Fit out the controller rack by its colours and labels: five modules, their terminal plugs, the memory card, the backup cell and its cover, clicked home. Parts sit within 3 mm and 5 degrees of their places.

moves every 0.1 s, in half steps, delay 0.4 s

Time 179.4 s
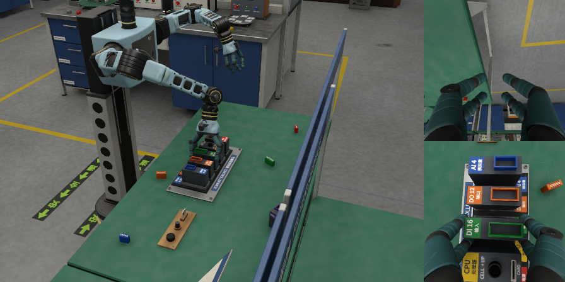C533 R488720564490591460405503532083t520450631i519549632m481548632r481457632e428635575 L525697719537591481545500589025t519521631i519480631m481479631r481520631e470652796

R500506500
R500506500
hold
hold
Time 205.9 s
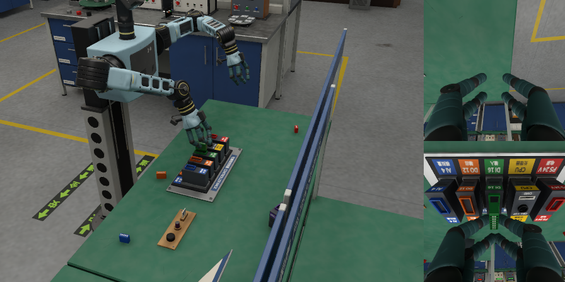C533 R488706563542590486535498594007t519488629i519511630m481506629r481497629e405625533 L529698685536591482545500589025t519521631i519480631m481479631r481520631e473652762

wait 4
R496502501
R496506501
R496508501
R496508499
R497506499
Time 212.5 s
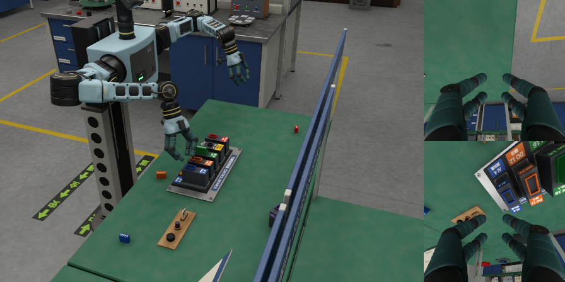C533 R471698532524591468580500559026t518479631i519521631m481521631r481479631e385635529 L529698685536591482545500589025t519521631i519480631m481479631r481520631e473652762

B514492500
B527485500
B538479500
B544476500
B543476500
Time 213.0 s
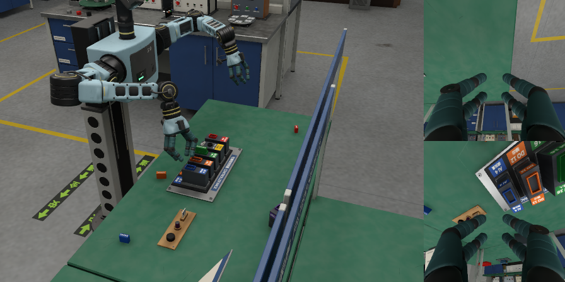C533 R471697531524591467581500559026t518479631i519521631m481521631r481479631e385635528 L529698685536591482545500589025t519521631i519480631m481479631r481520631e473652761

B536480500
B524486500
B510494500
hold
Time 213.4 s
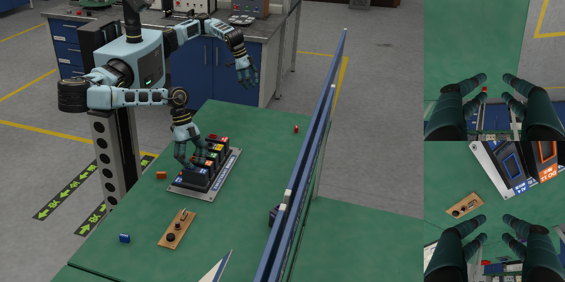C533 R482698518524591467581500559026t518479631i519521631m481521631r481479631e396635515 L541698671536591482545500589025t519521631i519480631m481479631r481520631e485652748

hold
hold
hold
hold
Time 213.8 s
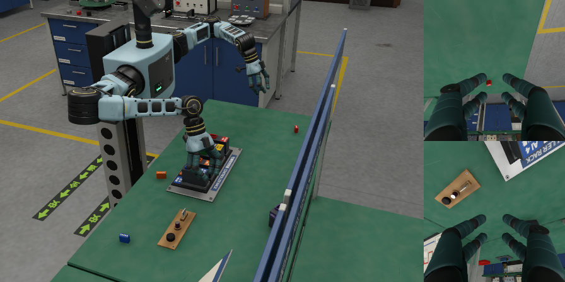C533 R491698507524592468581500559026t518479631i519521631m481521631r481479631e404636505 L550698660536592482545500589025t519521631i519480631m481479631r481520631e492652738

hold
hold
hold
hold
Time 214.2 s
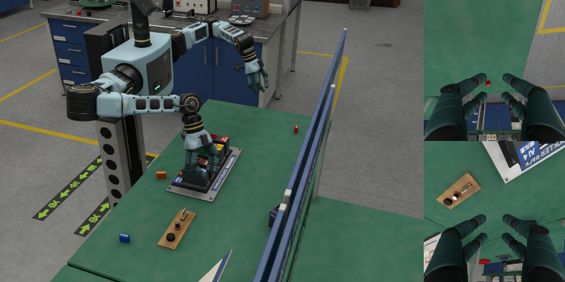C533 R490697508524591467581500559026t518479631i519521631m481521631r481479631e404635506 L549698662536591482545500589025t519521631i519480631m481479631r481520631e492652739

hold
L511506490500510500500
L527512480500524500500
L545522465499540498500
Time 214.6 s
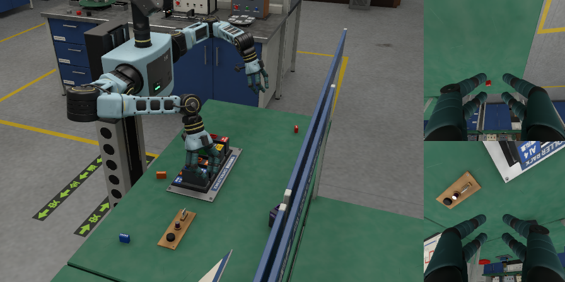C533 R490698508524591467581500559026t518479631i519521631m481521631r481479631e404635505 L549698661536591482545500589025t519521631i519480631m481479631r481520631e492652739

L560530455499552498500
L572538446499560498500
L579540441497564497500
L580540439497568497500
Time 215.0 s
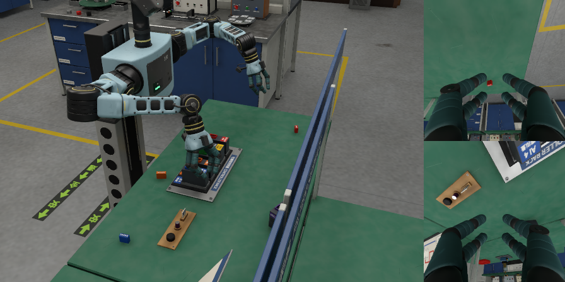C533 R490698508524591467581500559026t518479631i519521631m481521631r481479631e404635505 L551699660535591480550500587025t519521631i519480631m481479631r481520631e494652737

L582540438497568497500
L580538439497566497500
L576538440497564497500
L567536445497558497500
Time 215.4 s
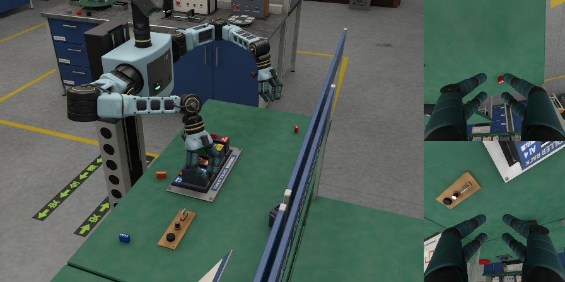C533 R490698508524591467581500559026t518479631i519521631m481521631r481479631e404635505 L562705651526591469576500565025t519521631i519480631m481479631r481520631e503653730

L561532450497552497500
L548532461499542496500
L536532470499532496500
L521532482499520498500
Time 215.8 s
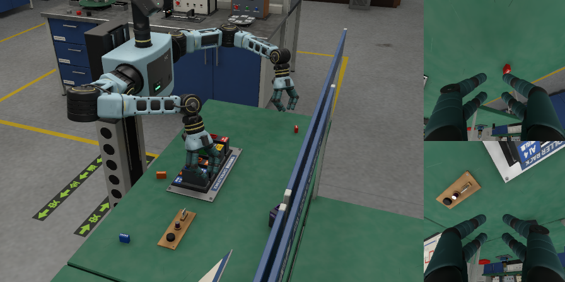C533 R490698508524591467581500559026t518479631i519521631m481521631r481479631e404635505 L576712640512591460595501530025t519521631i519480631m481479631r481520631e514656715

L511528490
L503520497
hold
hold
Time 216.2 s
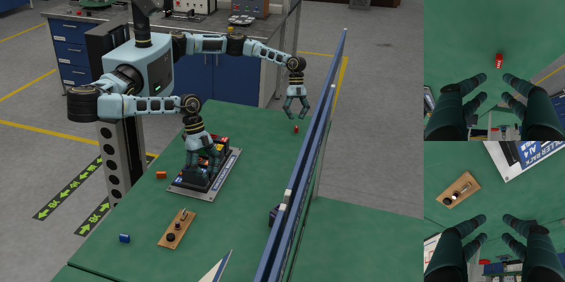C533 R490698508524591467581500559026t518479631i519521631m481521631r481479631e404635505 L585718632501590457600501503025t519521631i519480631m481479631r481520631e521661698

hold
hold
hold
hold
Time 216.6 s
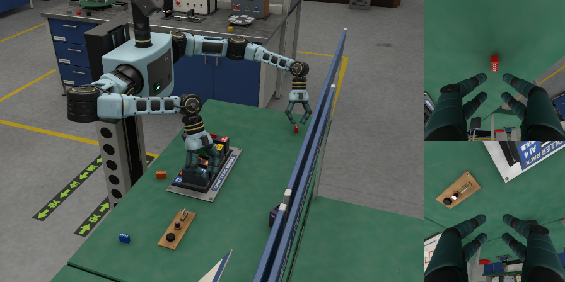C533 R490698508524591467581500559026t518479631i519521631m481521631r481479631e404635505 L587722631499590457600500499025t519521631i519480631m481479631r481520631e521663693

L498508501500504500500
L498518501499506498500
L496526499499506498500
L496528501
L496526501500502500500
L498522501
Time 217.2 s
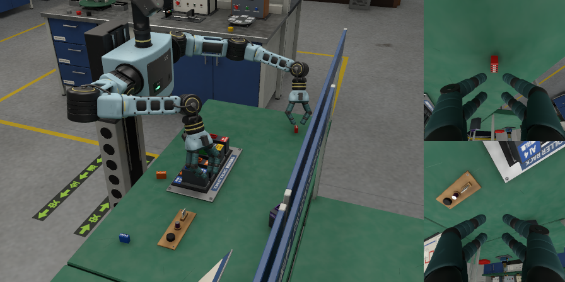C533 R490698508524591467581500559026t518479631i519521631m481521631r481479631e404635505 L587723631499590457600500498025t519521631i519480631m481479631r481520631e521663693

L498516501
L498512501
hold
hold
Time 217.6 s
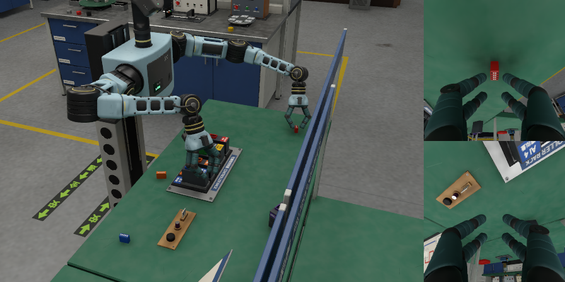C533 R490698508524591467581500559026t518479631i519521631m481521631r481479631e404635505 L587728631498590457600500496025t519521631i519480631m481479631r481520631e521665691

hold
Lt500496500i500505500m500505500r500496500
hold
Lt500496500i500505500r500496500
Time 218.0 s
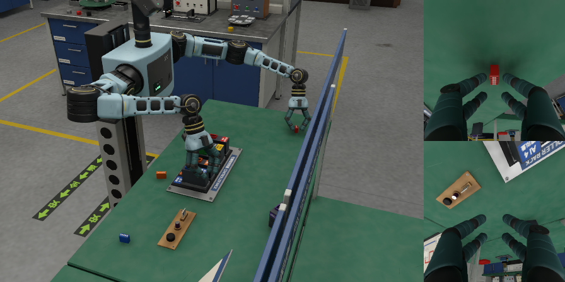C533 R490698508524591467581500559026t518479631i519521631m481521631r481479631e404635505 L587730630498590457600500495025t519521631i519480631m481479631r481520631e521666690

Lt500496500i500505500m500505500r500496500
Lt500496500i500505500m500505500r500496500
Lt500496500i500505500r500496500
Lt500495500i500502500m500505500r500496500
Lt500501500i500500499m500505500r500496500
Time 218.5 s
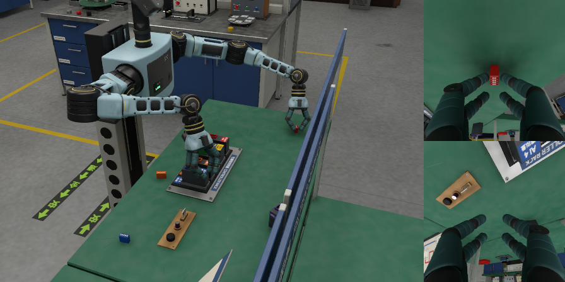C533 R490698508524591467581500559026t518479631i519521631m481521631r481479631e404635505 L587730630498590457600500495017t519517631i519484631m481484631r481517631e521666690

Li500500499r500496500
Lm500505500r500496500
Lm500505500r500496500
Lr500496500
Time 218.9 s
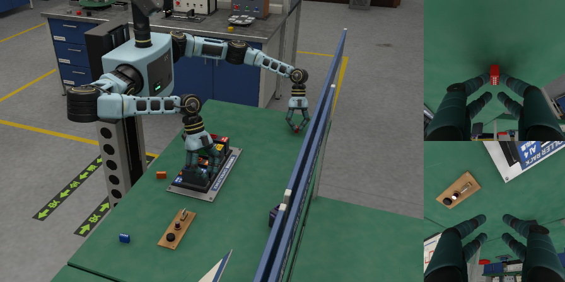C533 R490698508524591467581500559026t518479631i519521631m481521631r481479631e404635505 L587730630498590457600500495011t519514631i519486632m481489631r481512631e521666690

Lt500499500m500501500r500499500
Lt500485494i500521490m500520488r500480489
Lt500473485i500537475m500536471r500464472
Lt500467477i500545461m500543456r500456458
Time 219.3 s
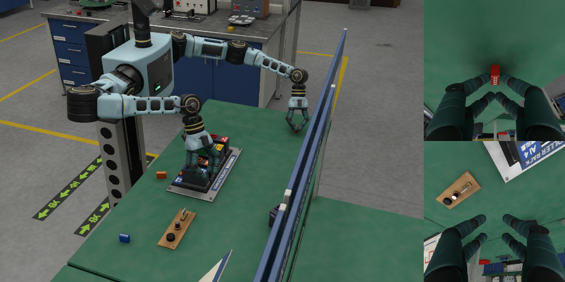C533 R490698508524591467581500559026t518479631i519521631m481521631r481479631e404635505 L587730630498590457600500495013t519516631i519486631m481494631r481509631e521666690

Lt500468478m500542458
Lt500470480
hold
L496494501i500545461r500458460
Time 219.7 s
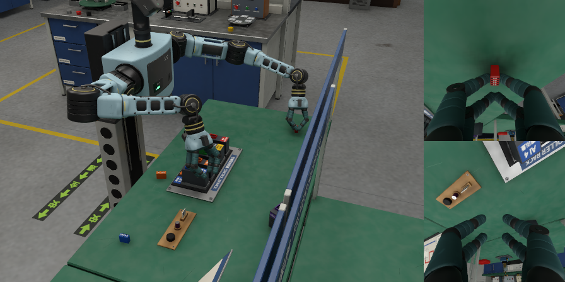C533 R490698508524591467581500559026t518479631i519521631m481521631r481479631e404635505 L587730630498590457600500495007t519512630i519489630m481496630r481506630e521666690

L496490501
L498484501
L498484501
L498486501
hold
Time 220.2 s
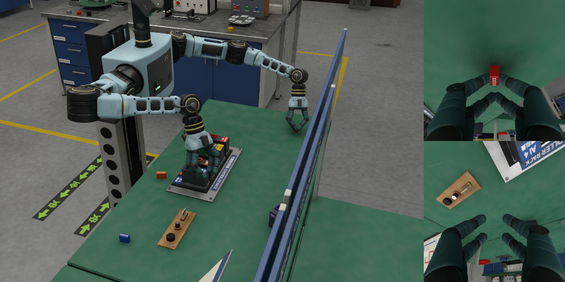C533 R490698508524591467581500559026t518479631i519521631m481521631r481479631e404635505 L587729630498590457600500495007t519511629i519489630m481497630r481506630e521666690

hold
hold
hold
hold
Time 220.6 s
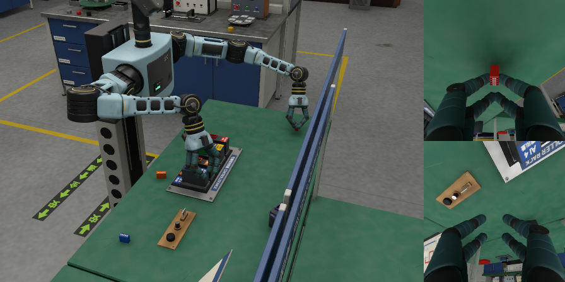C533 R490698508524591467581500559026t518479631i519521631m481521631r481479631e404635505 L587727630498590457600500495007t519511629i519489630m481497630r481506630e521665691

hold
L489486498500490500500
L479474495500480500500
L467460491500468500500e493468556
L459454487500462500500t500471481i500545459
L457452486499460503500
L457456486499462503500
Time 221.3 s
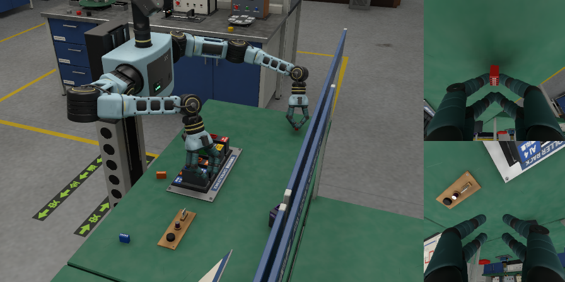C533 R490698508524591467581500559026t518479631i519521631m481521631r481479631e404635505 L587726630499590457600500497007t519511629i519489630m481497630r481506630e521665692

L464462488499466503500
L471466489499470503500
L476474494499478503500
L482480496498484501500
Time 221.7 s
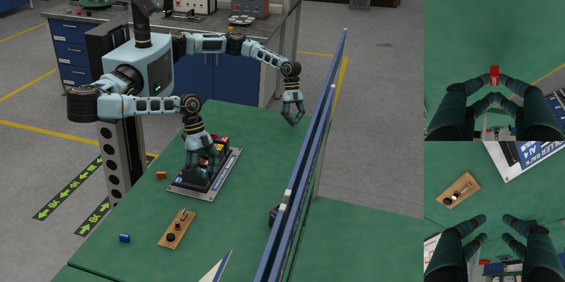C533 R490698508524591467581500559026t518479631i519521631m481521631r481479631e404636505 L581719628508590458598499518007t519511629i519489630m481497630r481506630e520659702

L489486498498490501500
hold
hold
hold
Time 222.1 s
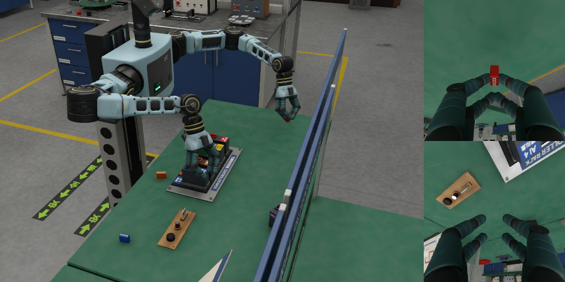C533 R490698508524591467581500559026t518479631i519521631m481521631r481479631e404636505 L576714626515590460593501536007t519511629i519489630m481497630r481506630e518655707

hold
B498498500
B492491500
B483482500
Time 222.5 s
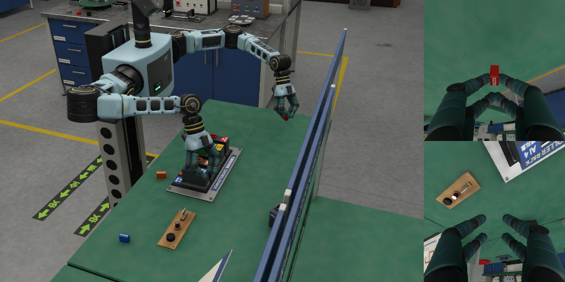C533 R490698508524591467581500559026t518479631i519521631m481521631r481479631e404636505 L574712626517590460592501540007t519511629i519489630m481497630r481506630e518654708

B474472500
B467465499
B462459499
B459456499
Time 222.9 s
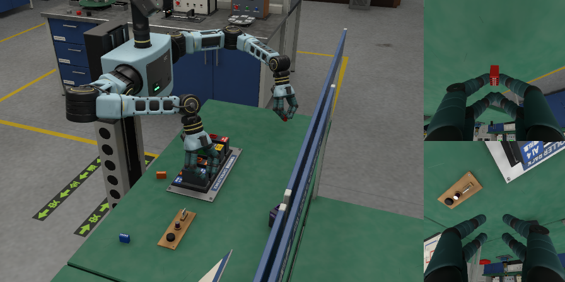C533 R488698507523591467581501559026t518479631i519521631m481521631r481479631e402636504 L572713625516590459592502540007t519511629i519489630m481497630r481506630e516654707

B458455500
B460456500
B463459500
B467465499
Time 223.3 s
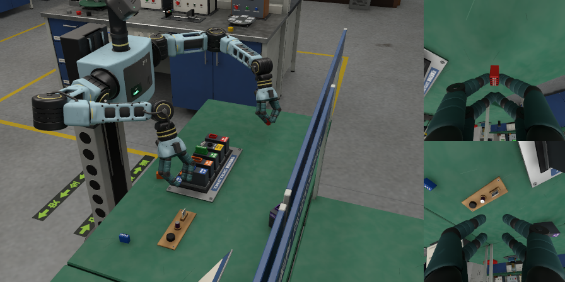C533 R467697497524591467581500559026t518479631i519521631m481521631r481479631e383636496 L551712614516590459592501540007t519511629i519489630m481497630r481506630e498654698

B473472499
L502502506500500500500 B481480500
B490489500
hold
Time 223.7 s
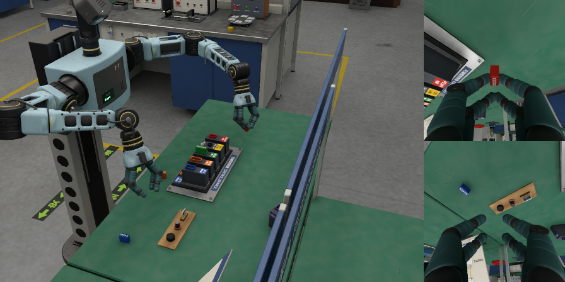C533 R443698485524591467581500559026t518479631i519521631m481521631r481479631e360636484 L528712603517590460592501540007t519511629i519489630m481497630r481506630e474654686

hold
hold
Lt500471482i500545458
hold
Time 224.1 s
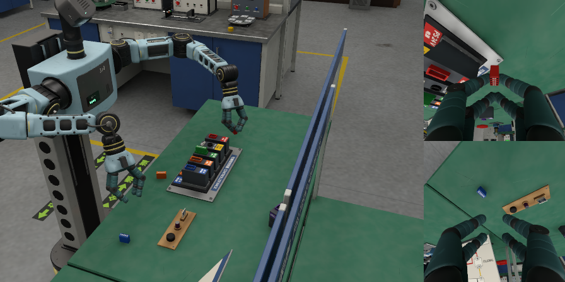C533 R434698480524591467581500559026t518479631i519521631m481521631r481479631e349635479 L519712598517590460592501540007t519511629i519489630m481497630r481506630e463655680

hold
hold
hold
L498500501
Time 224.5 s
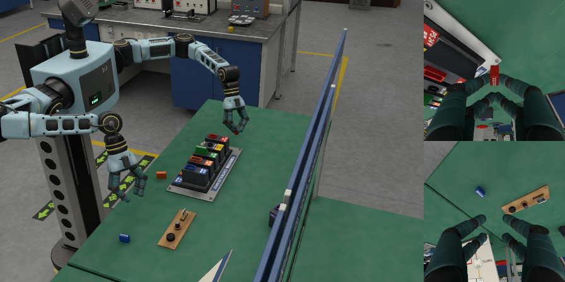C533 R435698481524591467581500559026t518479631i519521631m481521631r481479631e348636479 L520712598516590460592501539007t519511629i519489630m481497630r481506630e463654680

hold
hold
hold
L489484498500490500500
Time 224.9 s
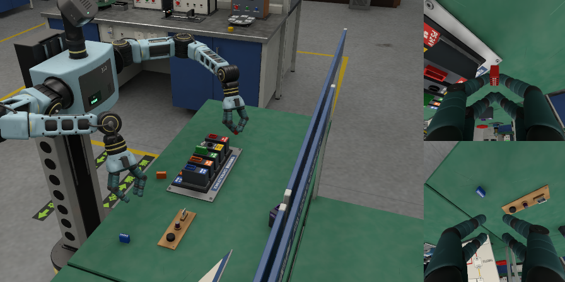C533 R435698481524591467581500559026t518479631i519521631m481521631r481479631e348636479 L520712598516590460592501540007t519511629i519489630m481497630r481506630e463654680

L478470493500478500500
L459462487498460501500
L446464481498444501500
L436470477499436503500
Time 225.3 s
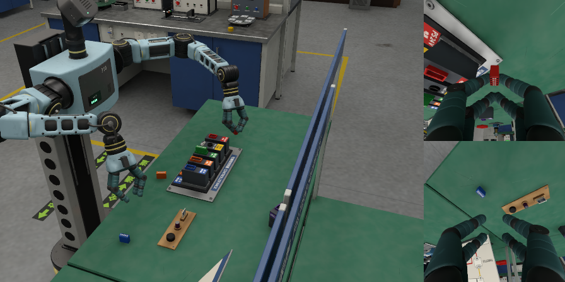C533 R435698481524591467581500559026t518479631i519521631m481521631r481479631e348636479 L519712598517590460592501540007t519511629i519489630m481497630r481506630e463654680

L433472475499432503500
L439476478499434503500
L446482479498440501500
L453496483498450501500
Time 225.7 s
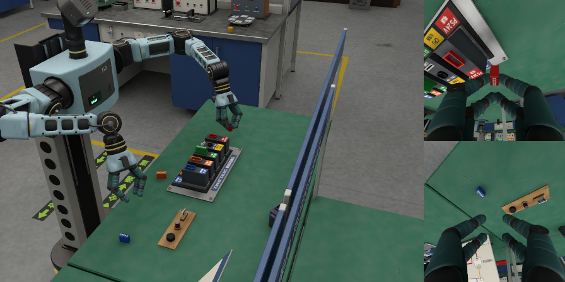C533 R434698481524591467581500559026t518479631i519521631m481521631r481479631e348636479 L512706596526590465579501561007t519511629i519489630m481497630r481506630e462651682

L463508486498460501500
L476518492498474501500
L486524497e505502485
L494518500
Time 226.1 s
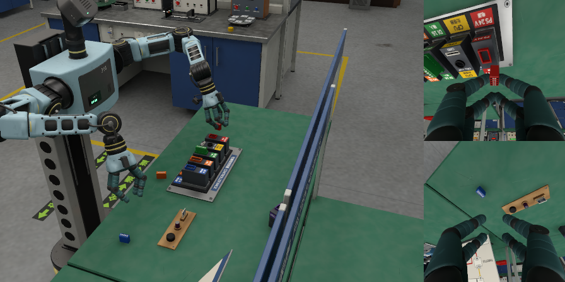C533 R435698481524591467581500559026t518479631i519521631m481521631r481479631e348636479 L503703592537590476551502586007t519511629i519489630m481497630r481506630e463648680

L496510501t500472483i500545457
L498504501
hold
hold
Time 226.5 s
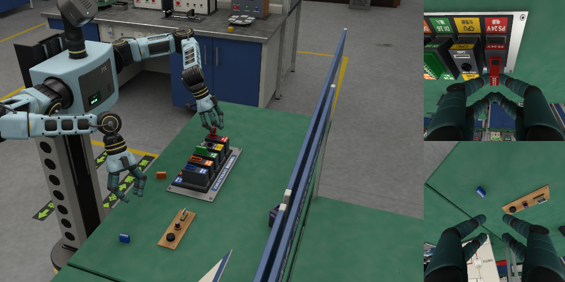C533 R435698481524591467581500559026t518479631i519521631m481521631r481479631e348636479 L499706591540590481537503593007t519511629i519489630m481497630r481506630e464648676

hold
hold
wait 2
L499502504500498500500
L499504504
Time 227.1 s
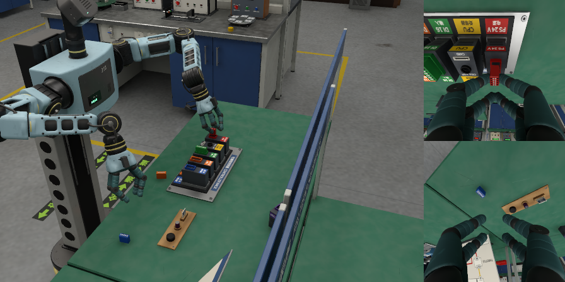C533 R435698481524591467581500559026t518479631i519521631m481521631r481479631e348635479 L499707591539590481537503593007t519512629i519489630m481497630r481506630e464648676

L498506505
L497506503
L499508503
L499508503
L499508503
L499510503
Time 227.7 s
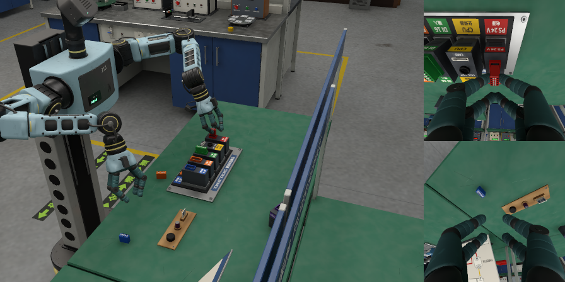C533 R435698481524591467581500559026t518479631i519521631m481521631r481479631e348635479 L499708591540590482536503593007t519512629i519489630m481497630r481506630e464648676

L499514503
L499518503
L499522503
L499526503
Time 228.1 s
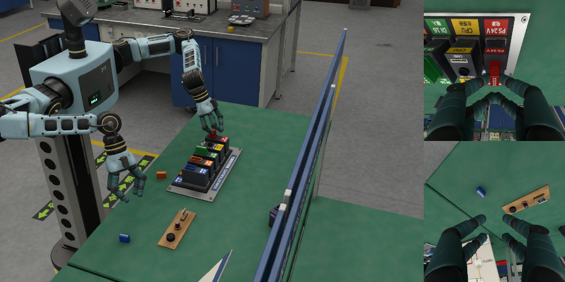C533 R434698481524591467581500559026t518479631i519521631m481521631r481479631e348635479 L499709591540590481536503593007t518512629i519489630m481497630r481506630e464648676

L499528503t500469479i500543462
L499530503
hold
hold
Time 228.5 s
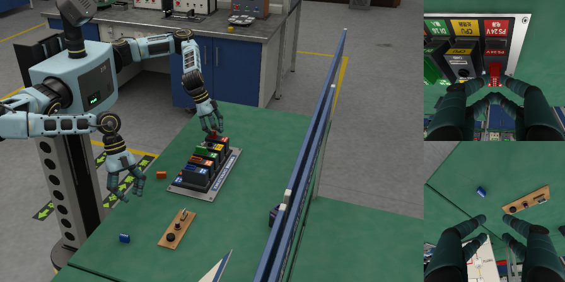C533 R434698481524591467581500559026t518479631i519521631m481521631r481479631e349635479 L499710591540590481536503593006t518512629i519489629m481497630r481506630e465649676

hold
hold
L499512503
L497504503
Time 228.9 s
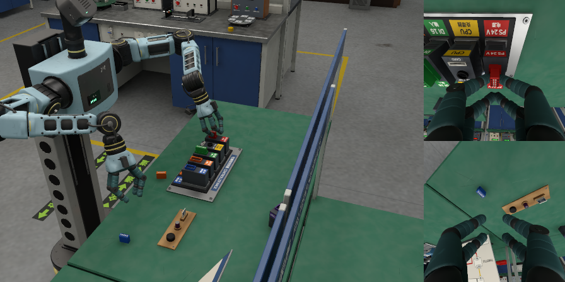C533 R434698481524591467581500559026t518479631i519521631m481521631r481479631e349635479 L499711591540590481536503593006t518512629i519489629m481497630r481506630e465650675

L499500503
L497496503
L497496503
L497496503
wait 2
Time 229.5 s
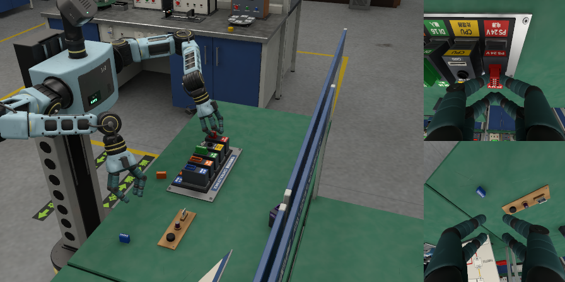C533 R435698481524591467581500559026t518479631i519521631m481521631r481479631e349635479 L499711591539590482536503593006t518512629i519489629m481497630r481506630e465650676

hold
Lt500483492i500526485m500525483r500474484
Lt499500500i500501500m500501500r500501500
Lt500502500i500498500m500498500r500502500
Lt500504500i500496500m500496500r500504500
Lt500504499i500497499m500496499r500503499
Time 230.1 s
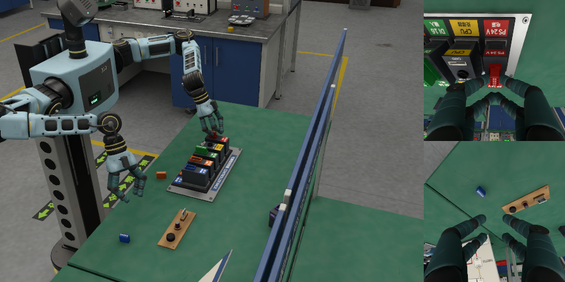C533 R435698481524591467581500559026t518479631i519521631m481521631r481479631e348636479 L499710591540590481536503593007t518512629i519489630m481497630r481506630e465650676

Lt500503500
Lt501500500i500499500m500493500r500507500
Lt501500502i500498501m500490501r500508501
Lt501501502i500498501m500491501
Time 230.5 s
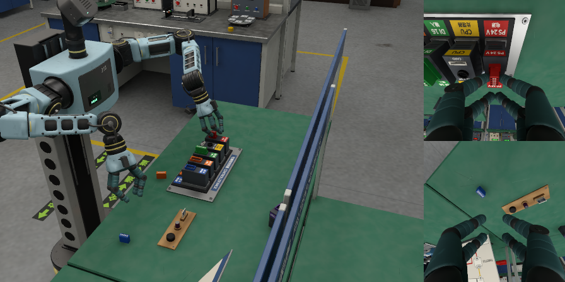C533 R434698481524591467581500559026t518479631i519521631m481521631r481479631e348635479 L499710591540590481536503593014t518515629i519485630m481493630r481509630e464649676

Li500498501
Lm500497500
Lt500501500m500498500
Li500499500r500501500
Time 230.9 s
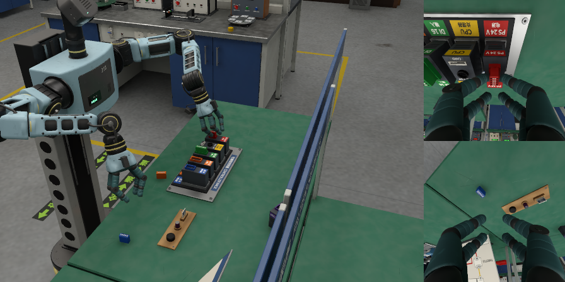C533 R435698481524591467581500559026t518479631i519521631m481521631r481479631e348635479 L499710591540590482536503593017t518517630i519483630m481486630r481516630e464649676

hold
R498500501 L499496503
R497506497500492500500 L499476503
R493514494500484500500 L498456507i500501500m500501500r500499500
R491524488500474500500 L499446532i500500501r500500501
R488534485500468500500 L498448565503498501500r500500501e476480551
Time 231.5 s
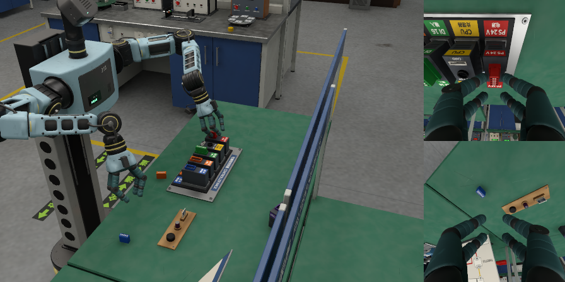C533 R435698481524591467581500559026t518479631i519521631m481521631r481479631e348635479 L499710591540590482536503593021t519519631i519481631m481481631r481519631e465649676

R489540483500460500500 L500462600r500501500e461488578
R489544481500456500500 L500478623503496501500e446498597
R487546481500454500500 L501488636503496501500i500500499
R487544481498456501500 L502492638503496503500m500499500
